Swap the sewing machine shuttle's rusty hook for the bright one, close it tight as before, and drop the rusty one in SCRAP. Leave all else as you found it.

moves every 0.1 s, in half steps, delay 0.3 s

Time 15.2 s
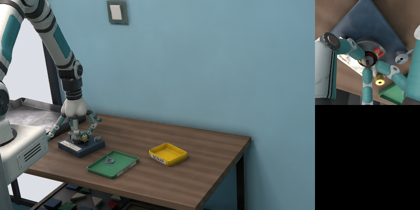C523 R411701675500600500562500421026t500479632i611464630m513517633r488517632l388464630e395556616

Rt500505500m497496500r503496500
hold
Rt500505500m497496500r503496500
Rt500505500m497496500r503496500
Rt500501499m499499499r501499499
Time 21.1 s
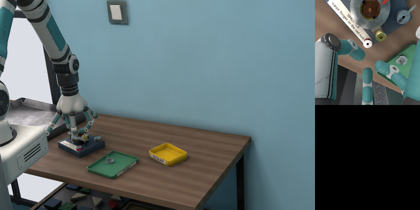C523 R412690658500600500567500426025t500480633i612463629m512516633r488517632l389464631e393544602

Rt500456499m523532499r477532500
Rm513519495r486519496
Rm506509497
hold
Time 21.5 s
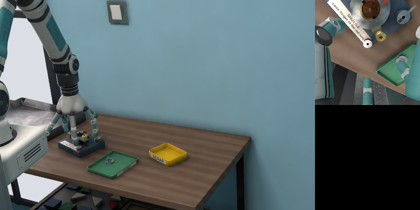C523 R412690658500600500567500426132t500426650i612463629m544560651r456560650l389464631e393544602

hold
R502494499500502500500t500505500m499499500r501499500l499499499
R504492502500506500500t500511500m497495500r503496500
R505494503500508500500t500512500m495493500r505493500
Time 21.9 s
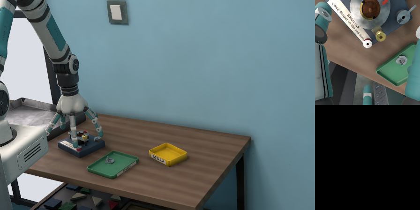C523 R412690658500600500567500426158t500410647i612463629m553573647r447573647l388464630e393544602

R505494503500512500500t500510500m494492500r506492500l499500499
R505494503500516500500t500507499m494492499r506492499
R505494503500518500500t500505499m494491499r506492499
R504496502500520500500t500504500m494491500r506492500
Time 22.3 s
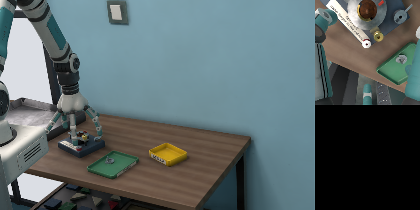C523 R412689658500600500564500423147t500422647i612463629m548567647r451567647l388463630e393544602

R505496503500524500500t500505500m494491500r506492500
R507496505500528500500t500506500m493491500r506491500
R505496506500530500500t500507500m493491500r507491500
R505498506500530500500t500507500m493491500r507491500
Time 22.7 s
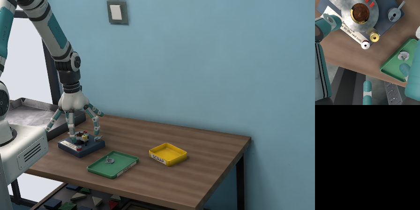C523 R413689660500600500552500414125t500428647i612463629m541556646r459557647l389464631e394544602

R505498503500530500500t500508500m493491500r507491500
R505498503500532500500t500508500m493490500r507490500
R507498505502532499500t500508500m493490500r507490500
R507500505502528499500t500508500m493490500r507490500
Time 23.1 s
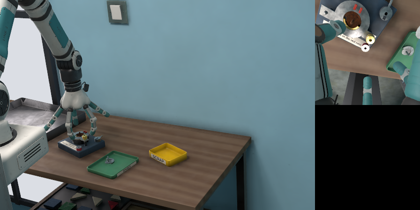C523 R414688661500600499531500405102t500437647i612463629m533545646r466547647l389464631e394544603

R505500503500526500500t500509500m493490500r507490500
R504500505500524500500t500510500m493491500r507490500
R504500505500522500500t500511500m493491500r507490500
R505502503501518502500t500511500m493490500r507490500
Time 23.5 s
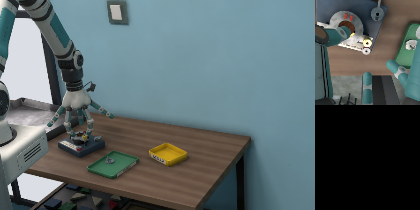C523 R416688663500600500509500400077t500447647i612463629m525534647r475535647l389464631e395545603

R505502503501516502500t500511500m493490500r507490500
R505502503500514500500t500511500m497496500r504495500
R504502502500510500500t500511500m497496500r504495500
R503502500500506500500t500511500
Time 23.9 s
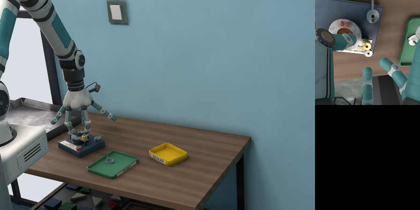C523 R416689664500600500494500400050t500460647i612463629m517523647r483524647l389464631e395546604

R503500500t500503498m497496498r503496498
Rt500513493i498501502m492489493r508489493l501500500
Rt500502500i500500499m500499500r500500499l498499498
Ri501500499m502502502r498503502
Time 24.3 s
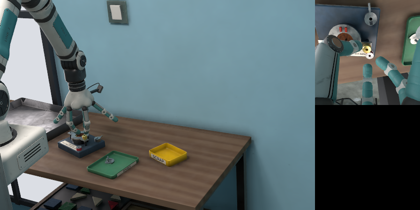C523 R417690665500600500487500401032t500474647i612463629m513518647r487518647l389464631e396547605

Rt500497504r496505503
Rt500503499i500501500m498498499r502498499l498500498
Rt500515492i494502505m492489493r508488493l502501502
R502502499t500501500i500500501m501501500r499501500l499500499
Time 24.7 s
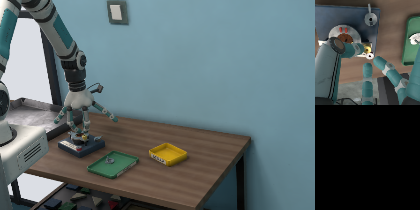C523 R417690665500600500487500401026t500477646i612463629m512516646r488516646l389463631e396547606

R502516499502502499500m503505502r497504502
R500528500t500492505i503499497
R499530498
R500526497r499502501
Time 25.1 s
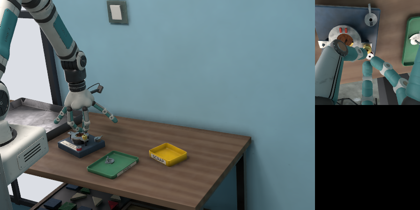C523 R417690665500600500487500401015t500484643i610464631m509512644r491512643l389464631e396547606

R500514497
hold
hold
Rt500502500m500499500r501499500
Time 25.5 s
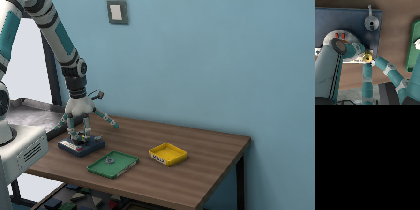C523 R417697665500600500486500401028t500478647i612464629m513518646r488517646l389464631e397550609

R502498499500498500500t500506500m498496500r503496500
Rm495493500
R500498497500498500500t500506500m497496500r503496500
R502498496500494500500t500506500m497496500r503496500
R502498499500486500500t500504500m497497500r503496500
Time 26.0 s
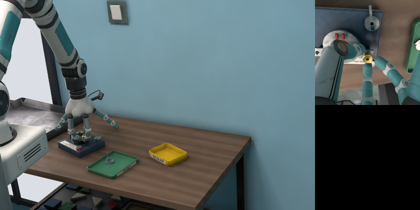C523 R417697665500600500487500401023t500481647i613464629m512516646r489516647l389464631e397551610

R502498499501470502500t500505497i500500501m497496498r502497498l499500499
R500498497501450502500t500510493i498501502m494492494r505493494l502501501
R500500497500426500500t500513491i494502505m493489492r507491492l505502504
R500498497500406500500t500514491i494502505r507491493l506502505
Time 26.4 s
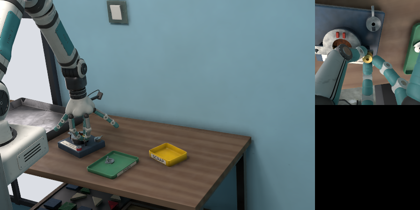C523 R417697666500600500495500400015t500485648i613463629m509513648r491513648l389464631e397551610

R500496497500396500500i494502505m494489493l505501504
R500496497500396500500i494502505
R500496497500396500500i494502505l502500501
R500496497500394500500i494502504
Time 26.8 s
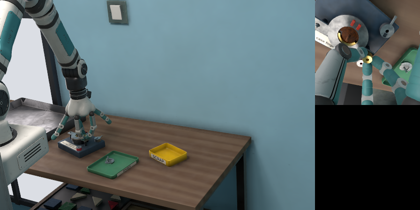C523 R417697665500600500551500414012t500486646i608465633m508512646r491512645l397467638e397551610

R500496497500394500500i494502504
R502496499500396500500t500513492i493502504l503501502
R502496499500396500500i493502504m494488492l504502502
R502496499500396500500i493502504
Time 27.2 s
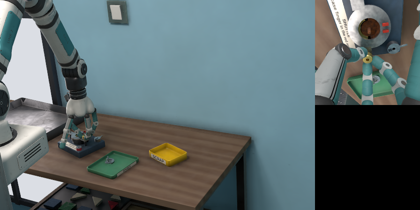C523 R417697665500600500597500476012t500486646i601467639m508512646r491512645l400467640e397551610

R500496497500394500500i493502503l503501502
R500496497500394500500r507492494l504501502
R502496499498396501500
R502496499498396501500
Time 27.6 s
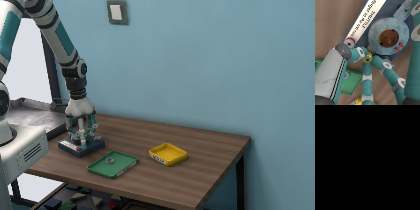C523 R417697665500600500586500551012t500486646i593470643m508512646r491512645l404469642e397551610

R500496497500394500500l502501501
R500496497501394502500l503501501
R502496499500396500500
R502496499500396500500
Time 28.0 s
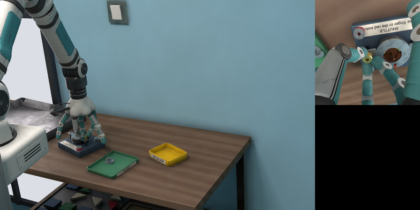C523 R417697665500600499525501597012t500486646i589471645m508511646r491512645l408470644e397551610

R500496497500396500500
R500496497500396500500
R500496497500394500500
R502496499501394502500
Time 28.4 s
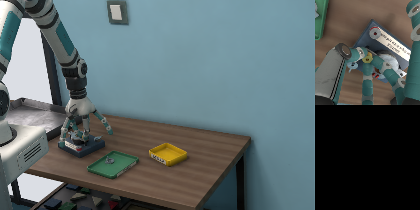C523 R417697665500600499450500586012t500486646i589471645m508511646r492512645l411471645e397551610

R502496499501396502500
R500496497500396500500
R500496497502394499500
R500496497500394500500
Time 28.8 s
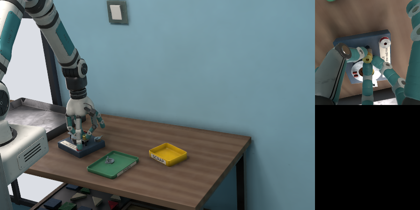C523 R417697665500600500403500526012t500486646i589471645m508512646r492512645l411471645e397551610

R500496497500396500500
R500498497500396500500
R500496497501414502500
R500496497501456502500
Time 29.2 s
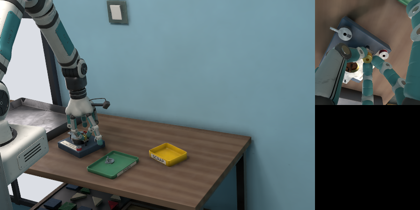C523 R417697665500600499414500450012t500486646i589471645m508512646r492512645l411471645e397551610

R502496499500488500500
Rt500511494i500500501m495489494r505493496
Rt500508495m497491495r503495497
hold
